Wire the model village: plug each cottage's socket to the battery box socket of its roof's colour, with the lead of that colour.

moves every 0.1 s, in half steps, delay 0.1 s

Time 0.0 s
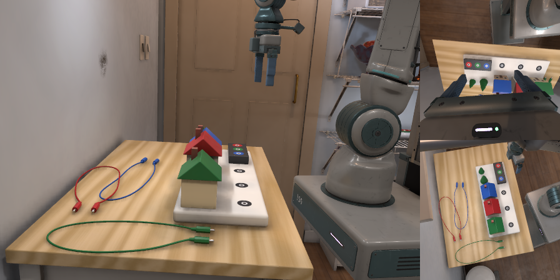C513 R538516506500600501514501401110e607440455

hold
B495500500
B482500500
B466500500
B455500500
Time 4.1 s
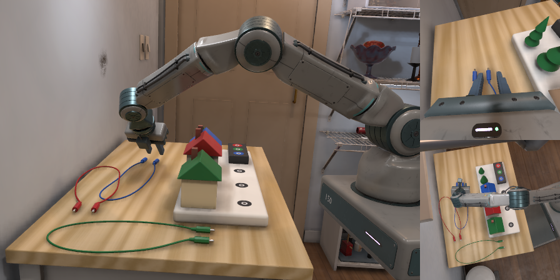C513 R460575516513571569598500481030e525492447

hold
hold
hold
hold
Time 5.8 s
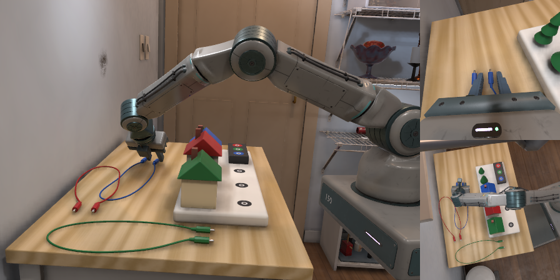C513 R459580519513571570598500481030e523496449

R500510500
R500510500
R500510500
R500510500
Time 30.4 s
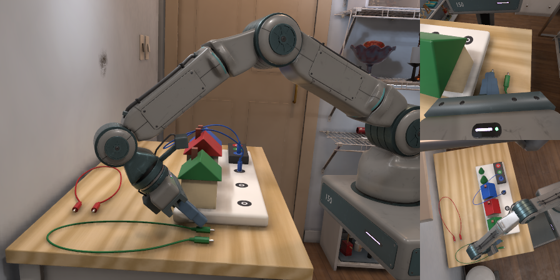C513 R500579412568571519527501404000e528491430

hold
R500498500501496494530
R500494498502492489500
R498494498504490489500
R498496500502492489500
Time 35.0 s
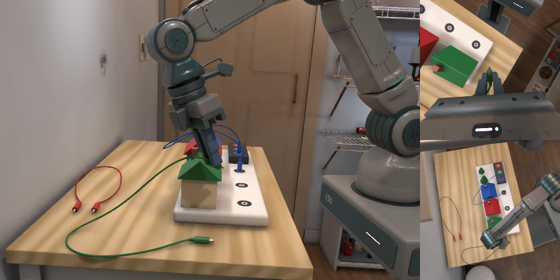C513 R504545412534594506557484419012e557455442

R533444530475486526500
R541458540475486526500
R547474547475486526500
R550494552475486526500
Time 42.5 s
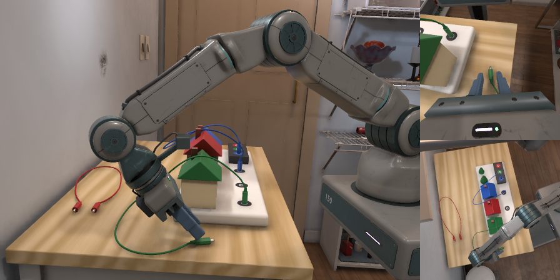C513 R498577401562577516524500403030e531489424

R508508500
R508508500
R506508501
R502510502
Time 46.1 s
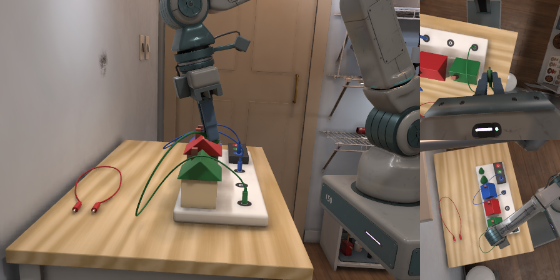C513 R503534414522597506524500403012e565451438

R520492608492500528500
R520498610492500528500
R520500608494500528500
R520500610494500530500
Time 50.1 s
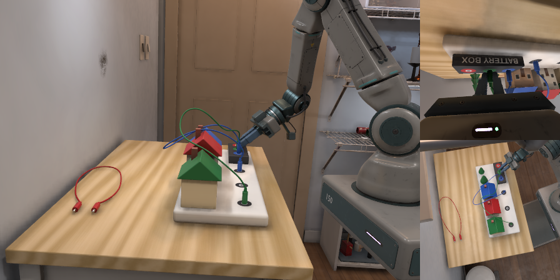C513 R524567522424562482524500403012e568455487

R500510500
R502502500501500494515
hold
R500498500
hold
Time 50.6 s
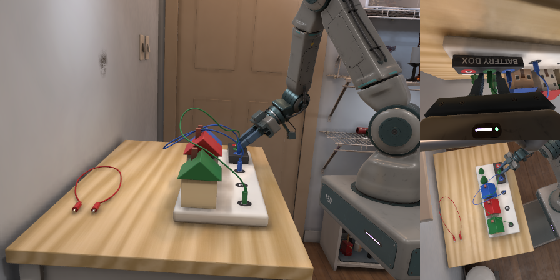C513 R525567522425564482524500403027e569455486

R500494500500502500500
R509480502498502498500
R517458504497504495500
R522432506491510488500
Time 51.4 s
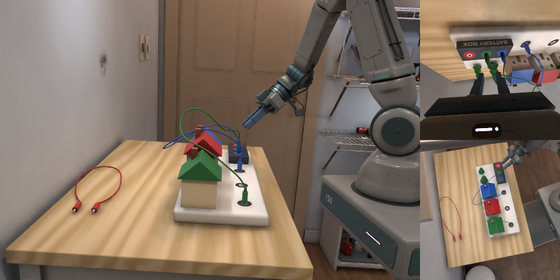C513 R528547522434573484509487401027e588443470

R455442453480522474500
R447456444480524474500
R440468441480524474500
R437478438480524476500
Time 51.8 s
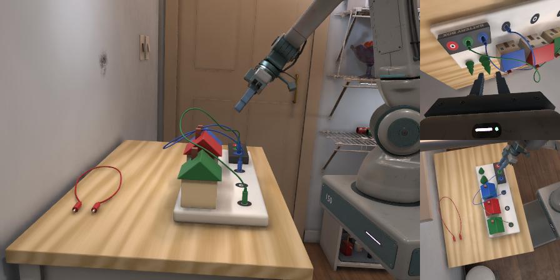C513 R519537513444581483492474404027e594440463

R437484436480522476500
R437492436480522474500
R435496436480524474503
R435502436480524474500
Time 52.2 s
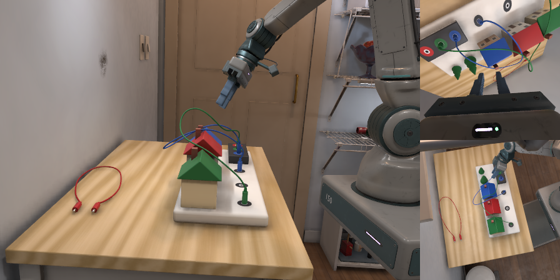C513 R504533499458588479469464412027e587442460

R436504434480522476500
R435510436480522476500
R435516438482524475500e425528477
R437522438482524473500
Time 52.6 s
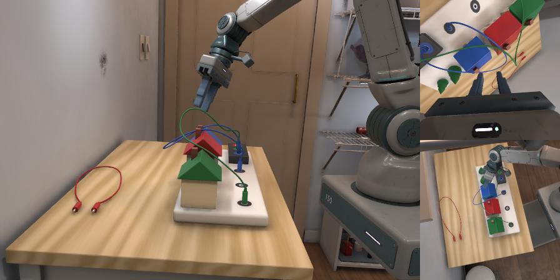C513 R491534486470591472448460424030e573446456

R439526437480522474500
R440532439480522476500
R440536441480522476500
R442538441480522476500
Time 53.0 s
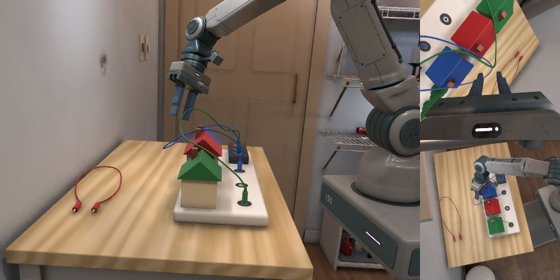C513 R478540473482591464430462440030e557455453

R443540445480522476500
R443542445480522476500
R443544445482524475500
R444544443482524475500
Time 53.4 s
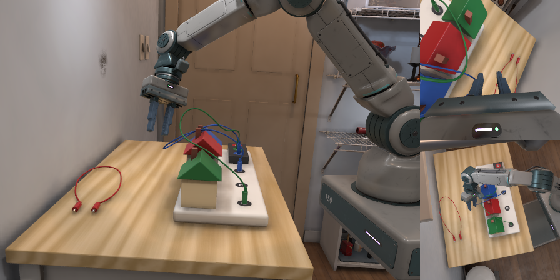C513 R467548463490588454417468455030e546464452

R445542444480522476500
R443542445480522476500
R443544445480522476500
R445546444480522476500
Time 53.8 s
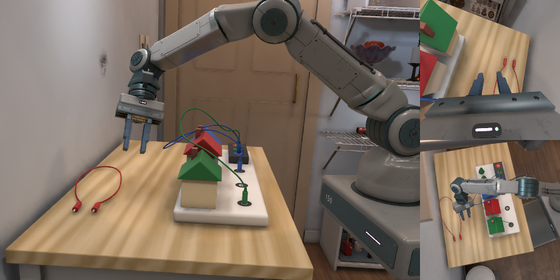C513 R455557452498583444406479473030e533478453

R447550446480524476500
R452558447483522477500
R461562451485520479500
R476556466489514486500
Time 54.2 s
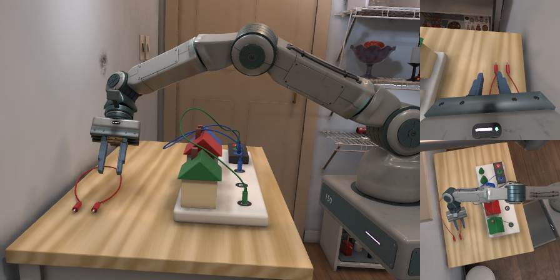C513 R443569439502573432400496492030e521501455

R490542482
R499522494
hold
hold
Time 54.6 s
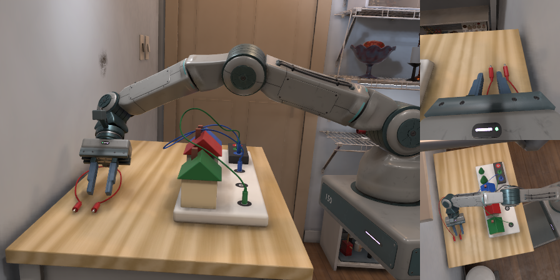C513 R441576435502571429400500497030e519505456

hold
hold
R500500498
R499502494
R498504492
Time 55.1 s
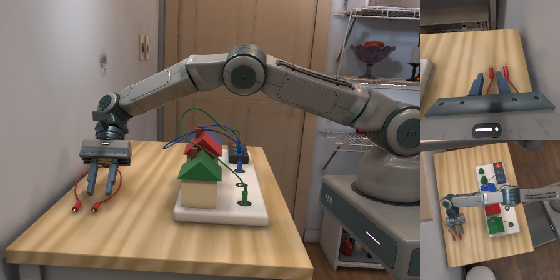C513 R441576435502571429400500497030e519505455

R498506490e497508488
R498506490
R500506490
R500504492
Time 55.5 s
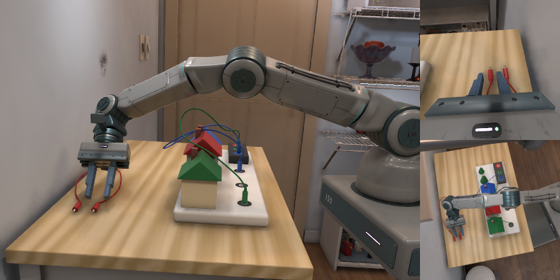C513 R440578433502571429400500497030e519506454

R500504492
R498506492
R499508494
R500510498
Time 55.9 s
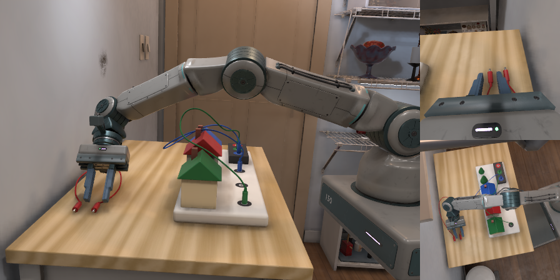C513 R440579432502571429400500497030e519507453

R500510500
R500510500
R500510500
R500512500
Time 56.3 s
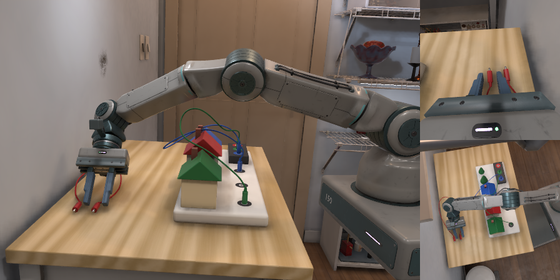C513 R440581431502571429400500497030e519508453

R500512500
R500510500
R500500500
hold
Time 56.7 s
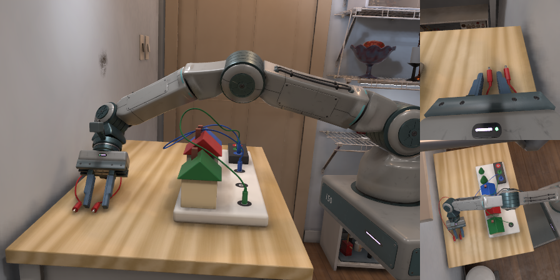C513 R440582431502571429400500497030e518509453

hold
hold
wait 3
R500502500500500500470
hold
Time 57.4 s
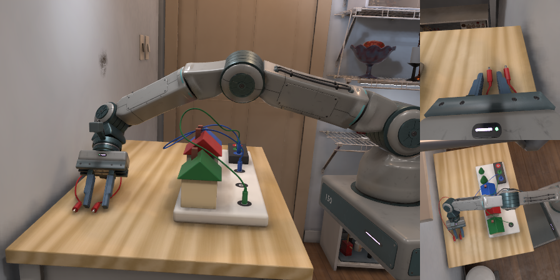C513 R440582431502571429400500497025e518509453

hold
hold
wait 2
R500484500
R502464502502498502500
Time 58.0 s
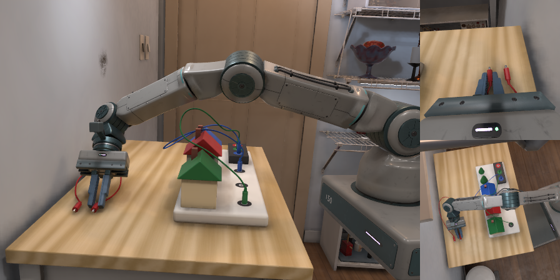C513 R440582432502571429400500497011e518509453

R514436515510492508500
R528420533516486515500
R542416552521482520500
R553424564525480521500
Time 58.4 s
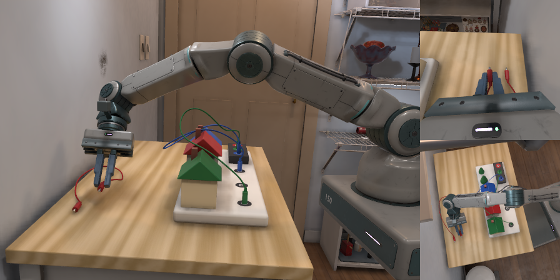C513 R444569436501576435401493490011e522498452

R559434573527478521500
R562440577527478521500
R563446581527478521500e561418489
R565446580527478521500e565422490
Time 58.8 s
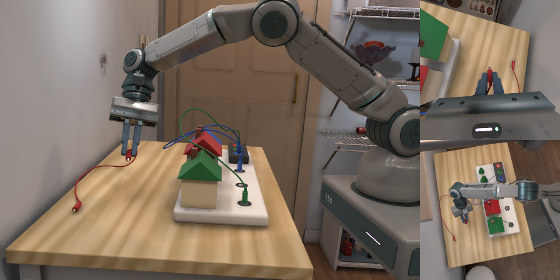C513 R458554453496588452406480471011e537473449

R564446578527478523500e571426495
R565448580526478523500e574430500
R565448580525480521500e577436504
R563448581527480521500
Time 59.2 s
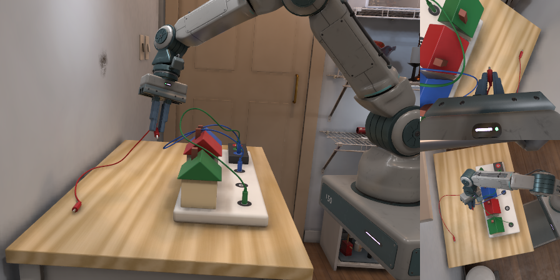C513 R471543469487594468416473453011e552459448

R565450582527478521500
R567454582527478523500
R568464586526480523500
R568470587525480521500
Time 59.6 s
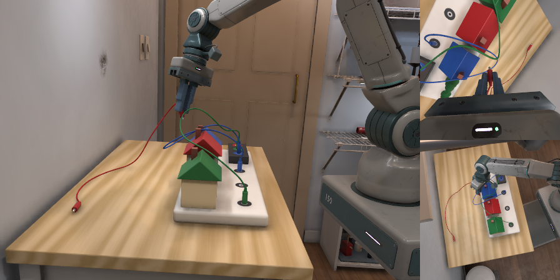C513 R485534486476596484429471436011e570448452

R571480589527480521500
R570486587527480521500
R573492589526480523500
R571496589526478523500
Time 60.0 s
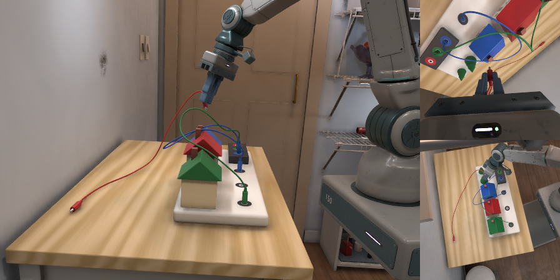C513 R500530504462593497444475421011e587442457

R571502589525478521500
R570510587527480521500
R565524584525480521500
R562538579525480521500
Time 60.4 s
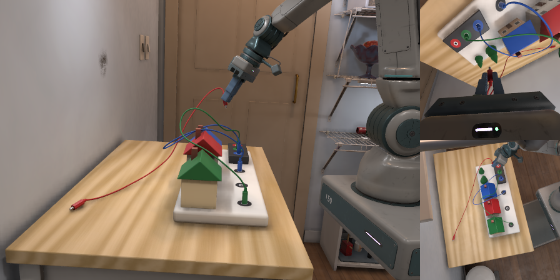C513 R515532522448585507460483410011e596440460

R549556563525480519500
R536570545523482520500
R523584530522484518500
R515592521520484518500
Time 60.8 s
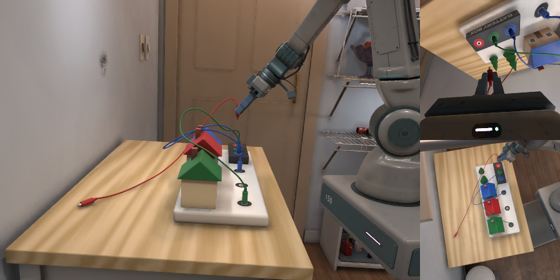C513 R524547532436576512474493404011e589442467

R509584512517488513500
R504562507512494508500
R500534502
R500514500502498502500
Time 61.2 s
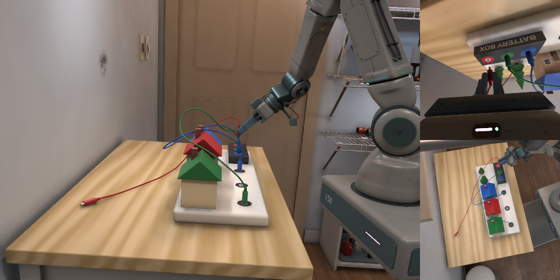C513 R525560534431571514479500402011e578447474

hold
hold
hold
hold
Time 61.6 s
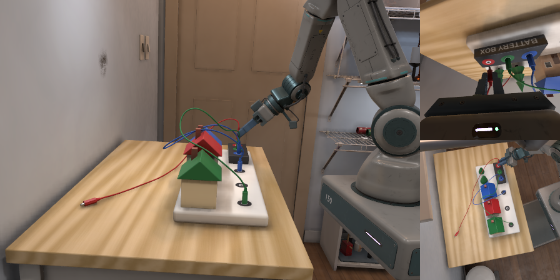C513 R525561534431571514480500402011e576448475

R500504502
R499510504
R499514504
R500514502
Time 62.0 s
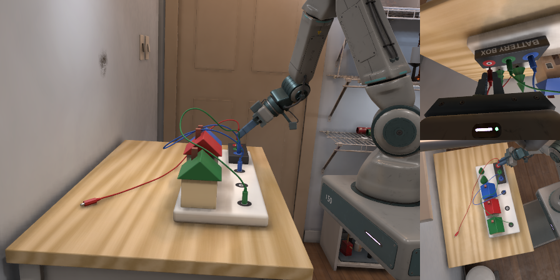C513 R525562534431571514480500402011e574449476

R502514498
R500514498
R500516500
R500518500
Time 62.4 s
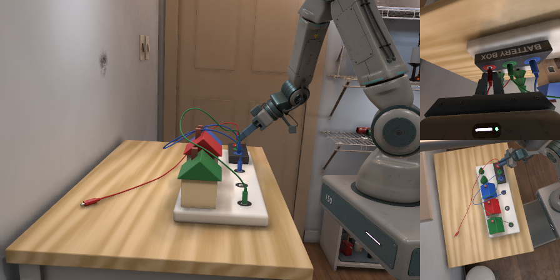C513 R525565534430570514480500402011e573450478

R502520500
R502522500e491508514
Re494506511
hold
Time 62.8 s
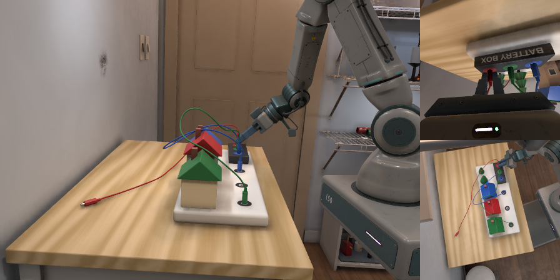C513 R525566534429569514480500402011e571451480

hold
hold
hold
hold
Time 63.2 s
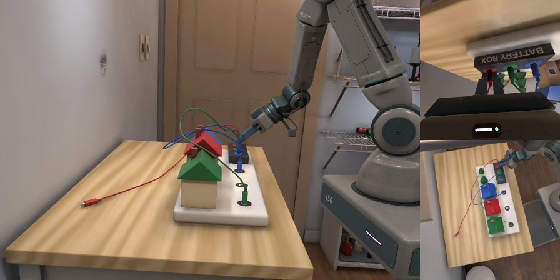C513 R525566534429569514480500402011e571451480

hold
hold
R500508500
R500502500499500494516
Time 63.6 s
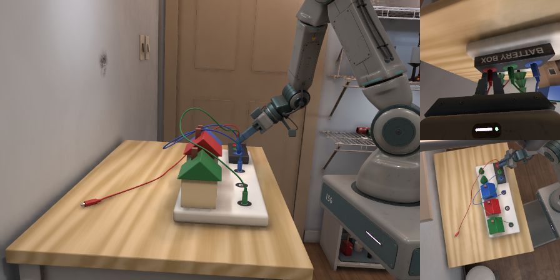C513 R525566534429569514480500402011e571451480

R500500500
hold
hold
R502496500
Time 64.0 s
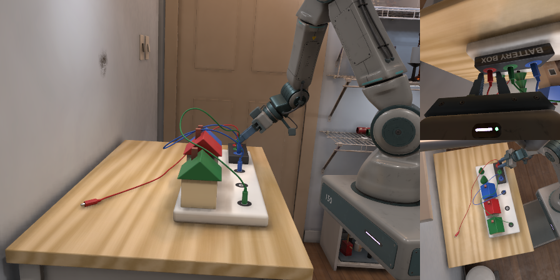C513 R525566534431571514480500402027e571451479

R510480498498502498500
R520458496496506499500
R523428495487512497500
R521410493478518493500
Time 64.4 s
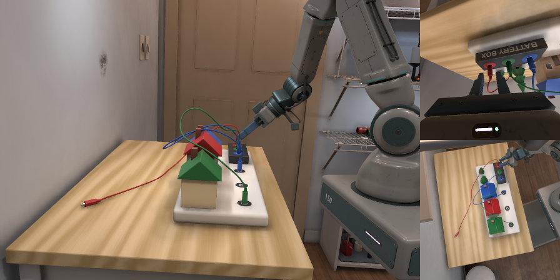C513 R528558533432572514476496403027e581446474

R516400497474524491500
R505402495473526489500
R486416483473528489500
R466434465473528489500
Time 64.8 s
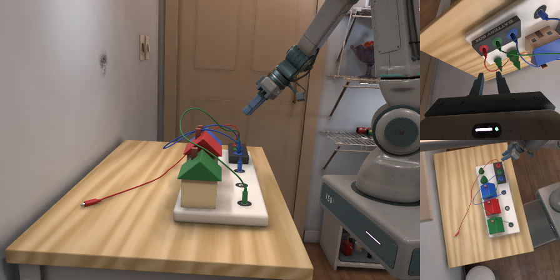C513 R529538532439578512459481411027e599440463

R447460444473528489500
R436478434471528490500
R431492429471528490500
R431498427473528489500
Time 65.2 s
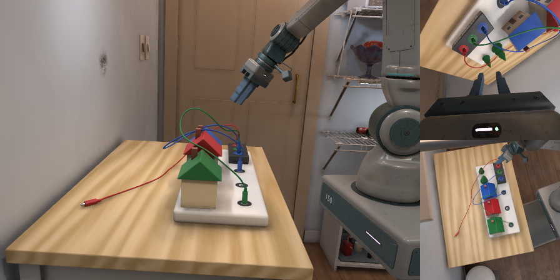C513 R516532519446584507441468426027e600439460

R431500427473526489500
R431500427472526492503
R431500429472528492500
R433500429473528489500
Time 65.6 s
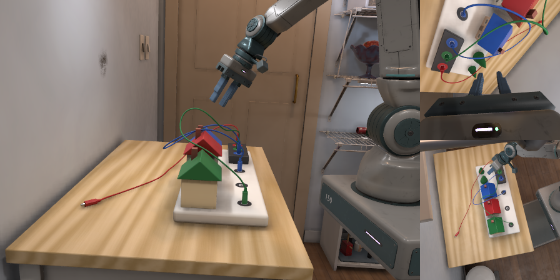C513 R503532506452588501428461443030e595440459

R431500429473528489500
R431500429472528492500
R431500427472528492500
R433500427474526491500
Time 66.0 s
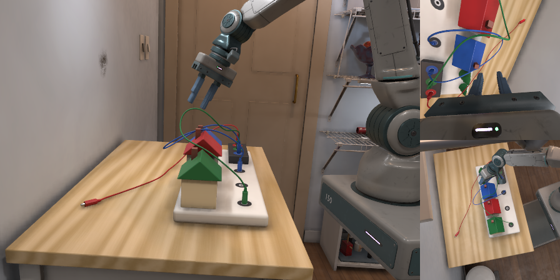C513 R489532492457590492416457467030e585442457

R431500429474526491500
R432500431474526491500
R431500429474526491500
R431500429474528491500
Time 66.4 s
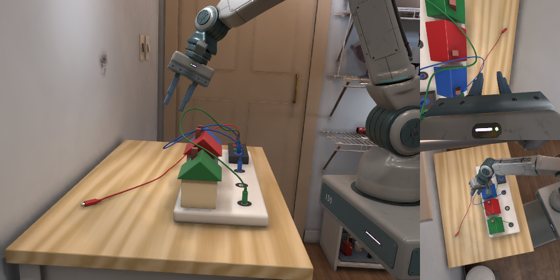C513 R473532475461590482409460495030e570447453

R431504429472528492500
R432510431472526492500
R434524432474526491500
R438538434474526491500
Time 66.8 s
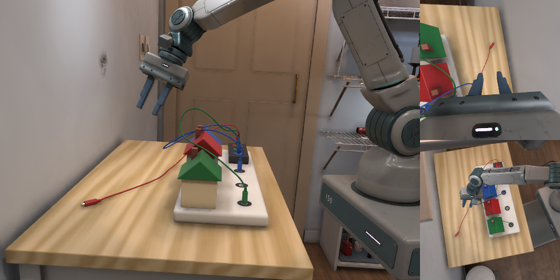C513 R458534461462588472408467520030e558454450

R444552441474526491500
R450564449474528491500
R456574456474528491500
R463582461474526491500e448548495
